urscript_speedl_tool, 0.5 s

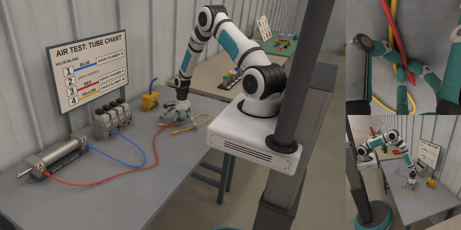R 67 769 1303, 0 100 0, 49 0 87, 18, tips 0 -23 130, 111 -36 131, 11 9 134, -10 9 135, -112 -36 129. Base. Camera 771, 1 49 87, 100 -3 0

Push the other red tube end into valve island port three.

speedl(in_tool([0.000, 0.001, 0.000, 0.00, 0.00, 0.00]), a=5)
rq_move(240)
set_thumb([0.000, 0.000, 0.000])
set_index([0.000, 0.000, 0.000])
set_middle([0.000, 0.000, 0.000])
set_ring([0.008, -0.012, 0.002])
set_little([0.000, 0.000, 0.000])
set_base([0.000, 0.000, 0.000])
